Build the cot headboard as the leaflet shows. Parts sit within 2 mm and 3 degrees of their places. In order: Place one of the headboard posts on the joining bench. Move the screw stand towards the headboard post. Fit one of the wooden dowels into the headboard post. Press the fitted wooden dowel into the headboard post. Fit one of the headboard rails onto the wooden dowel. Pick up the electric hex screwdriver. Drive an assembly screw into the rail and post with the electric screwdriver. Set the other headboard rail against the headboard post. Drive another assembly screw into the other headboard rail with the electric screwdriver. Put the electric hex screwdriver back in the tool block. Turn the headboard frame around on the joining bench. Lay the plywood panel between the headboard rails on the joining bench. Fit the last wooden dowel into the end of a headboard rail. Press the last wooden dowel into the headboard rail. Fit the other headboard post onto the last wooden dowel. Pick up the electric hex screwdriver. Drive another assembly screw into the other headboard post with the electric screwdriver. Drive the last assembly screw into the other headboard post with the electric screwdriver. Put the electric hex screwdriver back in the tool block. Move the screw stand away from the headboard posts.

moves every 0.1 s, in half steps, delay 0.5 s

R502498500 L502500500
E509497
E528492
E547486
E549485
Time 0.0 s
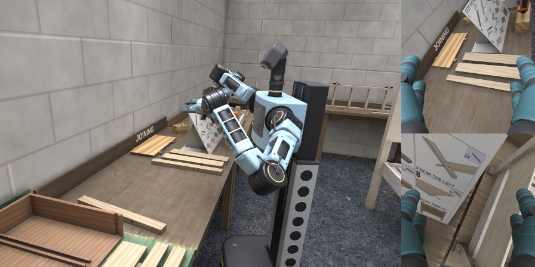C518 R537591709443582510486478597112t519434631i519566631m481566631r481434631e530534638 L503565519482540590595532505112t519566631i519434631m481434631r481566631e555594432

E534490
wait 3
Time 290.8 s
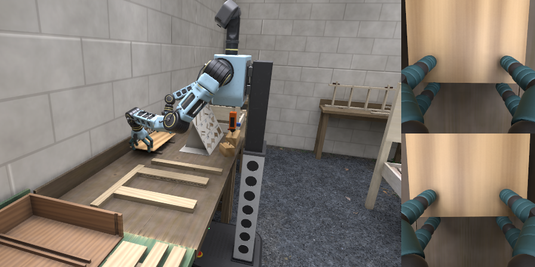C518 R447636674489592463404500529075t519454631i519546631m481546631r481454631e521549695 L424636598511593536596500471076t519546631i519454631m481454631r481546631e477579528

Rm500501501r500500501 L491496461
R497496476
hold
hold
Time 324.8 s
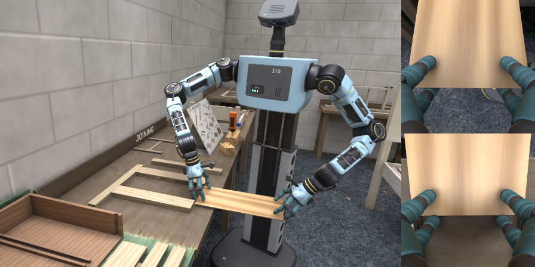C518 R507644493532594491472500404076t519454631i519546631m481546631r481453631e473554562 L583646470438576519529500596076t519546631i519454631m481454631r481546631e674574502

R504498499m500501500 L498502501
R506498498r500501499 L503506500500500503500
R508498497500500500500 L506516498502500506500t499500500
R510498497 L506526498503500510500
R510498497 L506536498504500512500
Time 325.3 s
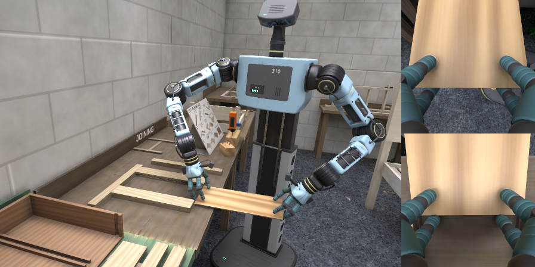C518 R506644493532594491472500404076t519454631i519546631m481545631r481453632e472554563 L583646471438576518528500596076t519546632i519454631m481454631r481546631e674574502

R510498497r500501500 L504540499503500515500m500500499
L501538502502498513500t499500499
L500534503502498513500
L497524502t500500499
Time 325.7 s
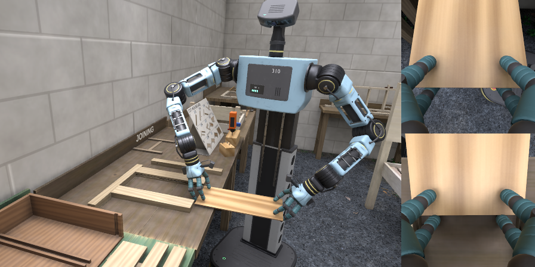C518 R507644493532594491472500404076t519454631i519546631m481546631r481454631e473554562 L583647471436575519528500596076t519546632i519454631m481454632r481546631e674575502

R503498500m500500499 L497516502502500506500
hold
hold
hold
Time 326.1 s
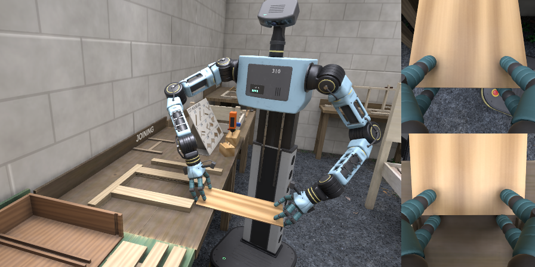C518 R508644493532594491472501404076t519454631i519546631m481546631r481454631e473554562 L584654470430569520528500596076t518546631i519454631m481454631r481546631e671578504

hold
R500498503r500500501 L495500503t500500501
R497498502m500500501 L492500506
R495500503 L492498506m500500501
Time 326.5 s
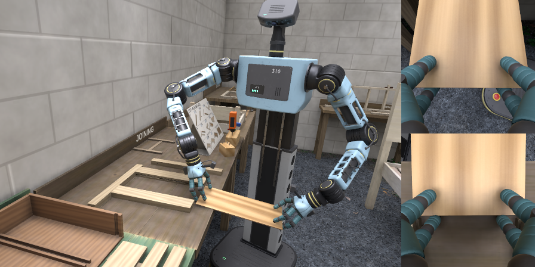C518 R508644492532594491472501404076t519454631i519546631m481546630r481454631e473554562 L584656470428566521528500596076t518546630i519454631m481454631r481546631e669579505

R495500503 L492498506
R497500502
Rm500499500 L493500505
R498500501
L495500503
L495500503
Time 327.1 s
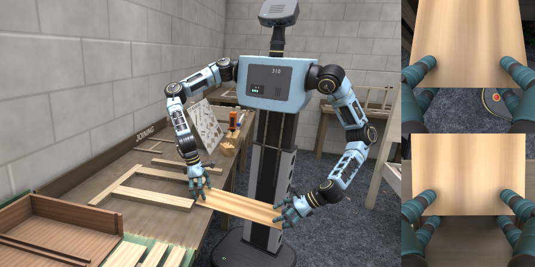C518 R507644493532594491472501404076t519454631i519546631m481546631r481454631e473554562 L583656471428566521528500596076t518546631i519454631m481454631r481546631e669579505

R500500503 L495500503
Lm500500499
L495502503
R498500501
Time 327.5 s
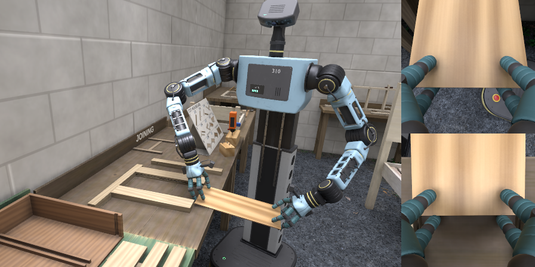C518 R506644493532594491472501404076t519454631i519546631m481546631r481454631e472554562 L582656471428566521528500596076t519546631i519454631m481454632r481546631e669579505

Rr500500499 L492502503r500500501
L492500503500500503500m500499500
R498500501 Lr500499500
R500500503 L495500503
R500500503 L495500503
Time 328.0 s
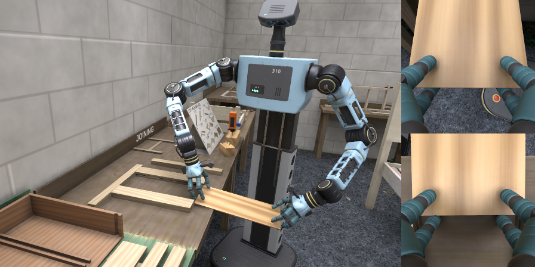C518 R506644493532594491472501404076t519454631i519546631m481546631r481454631e472554562 L582656471428566521528500596076t519546631i519454631m481454631r481546631e669579505

R500500503 L495500503
Lt500500499
Rm500500501r500500501 L495498503499500498500
hold
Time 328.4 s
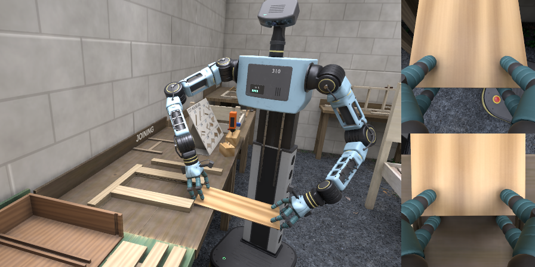C518 R506644493532594491472501404076t519454631i519546631m481546631r481454631e472554563 L581656471428566521528500596076t519546631i519454631m481454631r481546632e668580505

hold
hold
Lt500500501
hold
R501500502m500500499 Li500501501
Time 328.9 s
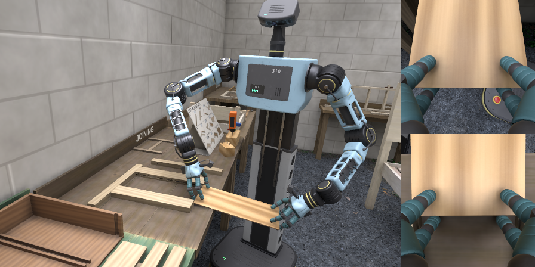C518 R505644493532594491472500404076t519454631i519546631m481546631r481454631e472554563 L581656471428566521528500596076t519546631i519454631m481454631r481546631e668580505

R500500503 L495496503
R497500502 L493492505499500496500
L493484505498500494500i500502500m500500501
R497500502 L493478505497500492500
R498500504m500501500 L495472503499500491500
R498500504 L493470505497500490500r500501500
R495500503 L493468505497500490500
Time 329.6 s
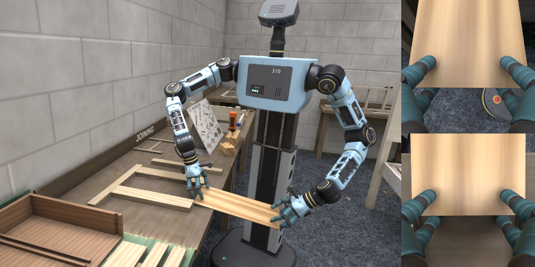C518 R505644493532594491472500404076t519454631i519546631m481546631r481454631e472554563 L581656471428566521528500596076t519546631i519454631m481454631r481546631e668580505

R493500505e497494500 L492468506497500490500t499500500
R491500504r500500499 L489470505497500490500
R491498504 L487474507499500491500t500499500i500503500m500501500r500498500
R488498504 L485480506500500493500t500492500i500513500m500511500r500487500
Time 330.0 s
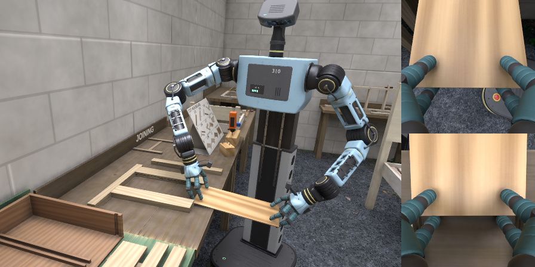C518 R504644494532594491472501404076t519454631i519546631m481546631r481454631e472554563 L580653471430569520528500596076t519546631i519454631m481454632r481546631e670578504

R485498506 L480486507499500496500t500485499i500522498m500521498r500478498
R480498507 L477490509t500485499i500523498m500523498r500477498
R483500507 L478494511t500494499i500510499m500512498r500490499
R489498505 Lt500503501i500498501m500499500r500502501
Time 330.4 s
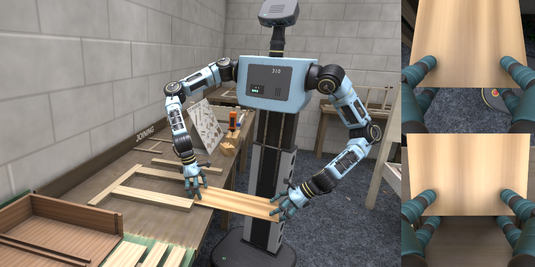C518 R503644494532594491472501404076t519454631i519546631m481546631r481454631e472553563 L579649472434573519528500596076t519546631i519454631m481454632r481546631e672577503

Rr500501501 L490498507t500507501i500491501m500492501r500510501
Lt500507501i500489501m500491501r500511501
Rm500499500r500502501 Lt500506500i500490501m500492501r500510501
Lt500505500i500491501m500494500r500508500
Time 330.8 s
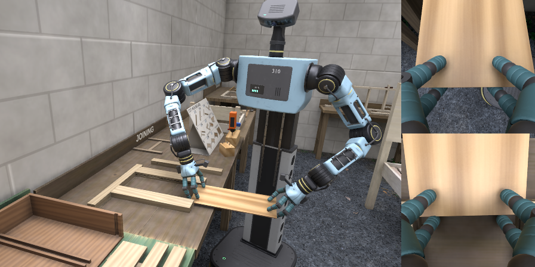C518 R500644495532594491472501404076t519454631i519546631m481546631r481453630e471553564 L577646472436575518527500596049t519534631i519469630m481468631r481530631e671577502

R500500500 Lt500504500i500491501m500495500r500507500
R492500506 L492500503t500503500i500492500r500506500
R484498512r500502500 L484500502500502500500m500497500
R473498514 L475500503i500494500r500504500
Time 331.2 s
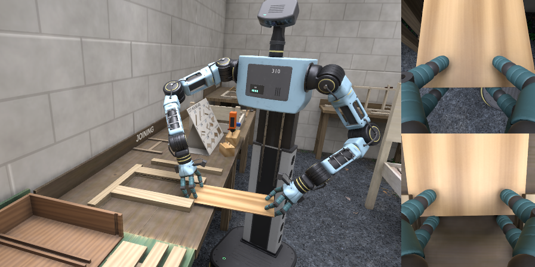C518 R499644495532594491473500404076t519454631i519546631m481546631r481453631e471552565 L575646473436575518527500596054t519538631i519468631m481465631r481533631e670578502

R463498514r500502500 L465498506t500501500
R450500516 L451498511t500502500i500494500m500496500r500505500
R438500520r500499500 L438498517m500496499r500505499
R430500523r500499500 L429498521m500495499r500505499
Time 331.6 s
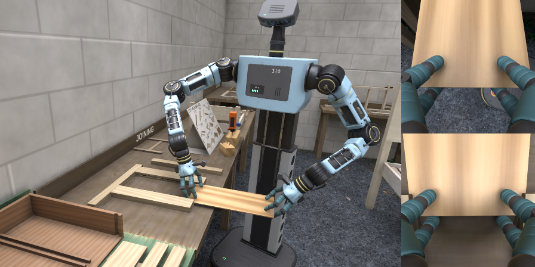C518 R498644496532594491472501404076t519454631i519546631m481546631r481453631e471552566 L574646473436575518528500596066t519543631i519461631m481458632r481540632e669578502

R424500525 L421498524r500504499
R420500525 L420498525
R417498525e496492508 L418498527
R417498525e496492505 L420498525i500501500
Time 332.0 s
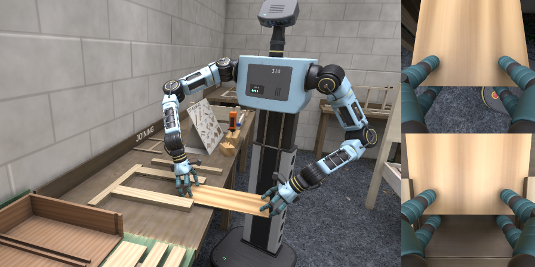C518 R493644497532594491472500404076t519454631i519546631m481546631r481455631e470552568 L569646474437575519529500596071t519544631i519457631m481457632r481543632e666581501

R417498525 L420498525
R409498528 L428496522499500496500
R401498529 L435494522496500491500m500501500r500499500
R393492533 L442492522494500477500
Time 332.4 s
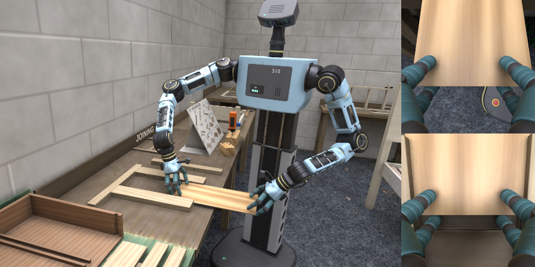C518 R481644501533594491472501404076t519454631i519546631m481546631r481454631e470551571 L557646477437575519529500596076t519545631i519454631m481453631r481547631e658586502

R393480533 L447488526490500465500
R402454531 L445486527487498458500r500498501
R414426527 L445486527486498456500
R421406524 L441488525488498467500m500501501
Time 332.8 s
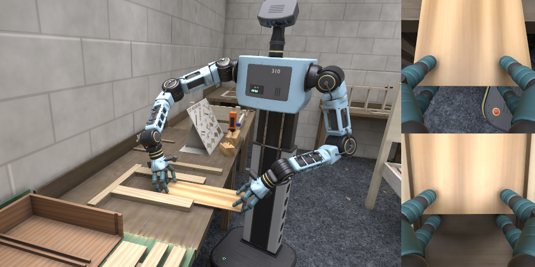C518 R467644505533594491472500404076t519454631i519546631m481546631r481454631e469551571 L544646481437575519529500596075t519545631i519454631m481453631r481548631e647590502

R429404524 L439490522493498480500
R450428516e490468497 L434494521
L431496520m500501500
R492482503 L434498521
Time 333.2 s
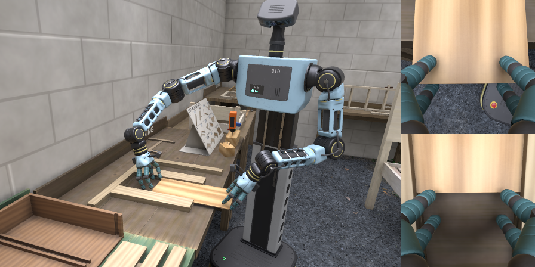C518 R449641510533594491472500404076t519454631i519546631m481546631r481454631e469551570 L535645485450585516529499596075t519545631i519454631m481453631r481547631e635592502

L435498519
L446498517
L454496515
L473498510
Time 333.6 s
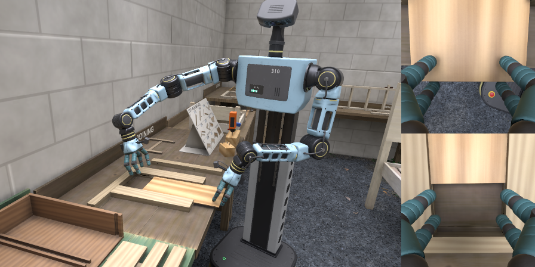C518 R437627514532594491472500404076t519454631i519546631m481546631r481454631e467545571 L525644489463592511527500596075t519545631i519454631m481454632r481546632e620592502

hold
hold
hold
Lr500501499
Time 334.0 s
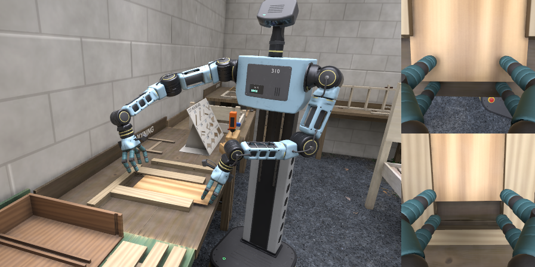C518 R436626514532594491472500404076t519454631i519546631m481546631r481454631e467544571 L513644492464592511527500596075t519545631i519454631m481454631r481546632e607589503

hold
hold
Lm500499500
L504498499
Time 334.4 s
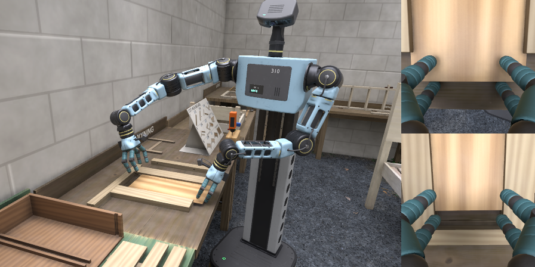C518 R436625514532594491472500404076t519454631i519546631m481546631r481454631e467544571 L510644493463592511527500596075t519545631i519454631m481454631r481546632e606589503

hold
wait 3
Le502496472
Le504492448
L502498499e506488429
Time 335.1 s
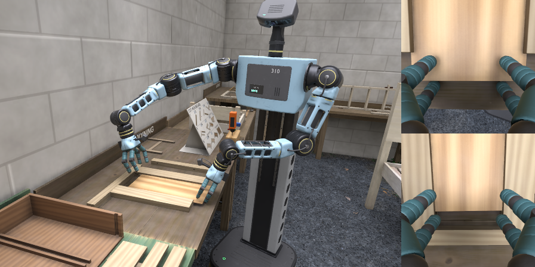C518 R436626514532594491472500404076t519454631i519546631m481546631r481454631e467544571 L510644493463592511527500596075t519545631i519454631m481454631r481547631e606589503

L494500502e496484439
L480500507
L467498512
L459498515r500499501
L462498512m500501500e458480496
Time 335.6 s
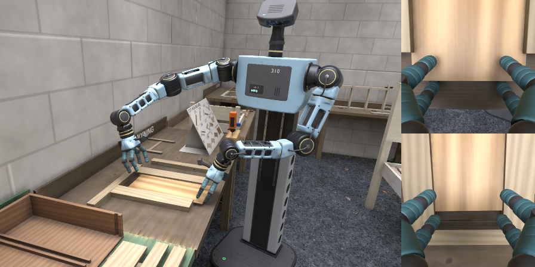C518 R436625514532594491472500404076t519454631i519546631m481546631r481454631e467544571 L510644493463592510527500596075t519545631i519454631m481454631r481547631e607588499

L470498509
L479498505
hold
hold
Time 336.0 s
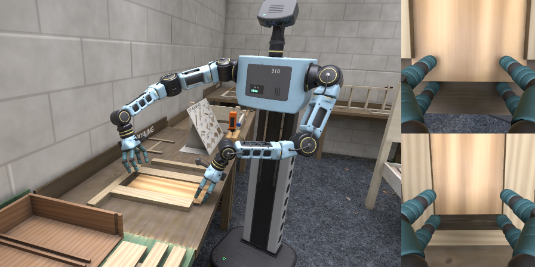C518 R436625514532594491472500404076t519454631i519546631m481546631r481454631e467544571 L507644494463592511527500596075t519545631i519454631m481454631r481547631e602585493

L501498502
Lr500500499
hold
L504496502t500497500i500503500m500503500r500498500
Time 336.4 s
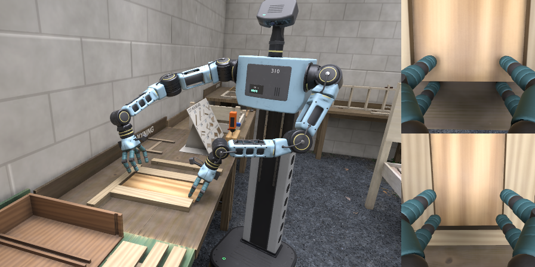C518 R436626514532594491472501404076t519454631i519546631m481546631r481454631e467544571 L502644495463592511527500596075t519545631i519454631m481454631r481546631e598583492

L514468502501500502500t500489500i500512500m500511500r500488500
L526434506502502503500m500511500r500487500
L544416530506506508500t500489500i500512500m500511500r500488500
L559416561512510516500t500488500i500512500m500512500r500488500
L570426590516514523500t500488500i500512500m500512500r500488500
